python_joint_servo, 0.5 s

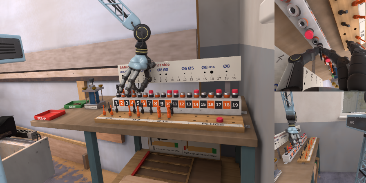R joints 15 59 -37 99 61 49 142, 599 -406 118, 9 16 -98, -67 74 6, 7, tips 0 -15 175, 30 95 176, 0 15 177, -30 95 176. Torso joints 678. Base. Camera -398 -556 311, 97 16 -20, 14 -98 -10
arm.servo_j([0.257, 1.037, -0.644, 1.722, 1.061, 0.859, 2.476])
arm.gripper.move(0.007)
arm.move_thumb(0.000, -0.015, 0.175)
arm.move_index(0.030, 0.095, 0.176)
arm.move_middle(0.000, 0.015, 0.177)
arm.move_ring(-0.030, 0.095, 0.176)
torso.move(0.678)
base.move(0.000, 0.000, 0.000)

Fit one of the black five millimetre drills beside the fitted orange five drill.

arm.servo_j([0.260, 1.044, -0.642, 1.716, 1.061, 0.862, 2.478])
arm.gripper.move(0.000)
arm.move_thumb(0.000, 0.008, 0.164)
arm.move_index(0.030, 0.094, 0.177)
arm.move_middle(0.000, -0.021, 0.157)
